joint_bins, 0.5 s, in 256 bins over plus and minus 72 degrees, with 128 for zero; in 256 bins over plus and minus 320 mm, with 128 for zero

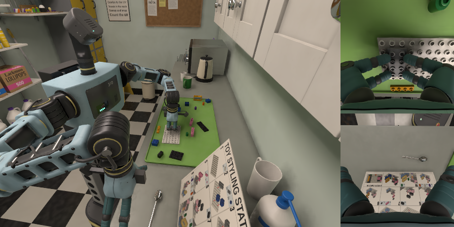R joints 100 66 -81 96 96 -108 -74, 465 -353 222, 0 0 -100, -25 97 0, 112, tips 19 -95 113, 19 94 113, -19 94 113, -19 -94 113. L joints 50 60 -65 126 -111 92 -13, 370 206 8, 1 0 -100, 27 -96 0, 20, tips 19 18 108, 19 -19 108, -19 -19 107, -19 18 107. Torso joints 728. Base. Camera 646 -520 636, -31 77 -55, 93 37 0

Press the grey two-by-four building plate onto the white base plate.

128 129 128 129 128 128 128 255 128 128 128 128 128 128 128 128 128 128 128 128 130 129 130 130 131 131 129 55 128 131 128 128 124 129 128 124 129 128 132 129 128 128 128 128
